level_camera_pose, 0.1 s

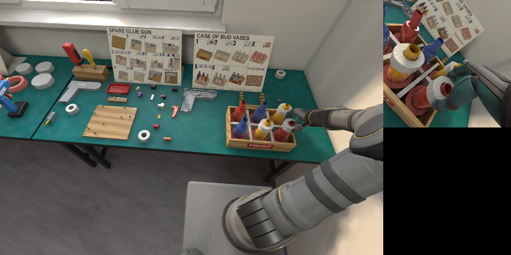R 422 613 410, 2 100 -1, -2 1 100, 52, tips 13 6 105, 18 71 105, 3 71 105. Base. Head 4 57. Camera 770, 0 84 54, 100 0 0
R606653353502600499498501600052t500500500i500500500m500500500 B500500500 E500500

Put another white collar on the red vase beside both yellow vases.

R606656352502600499498501600037t499507500i500497500m500498500
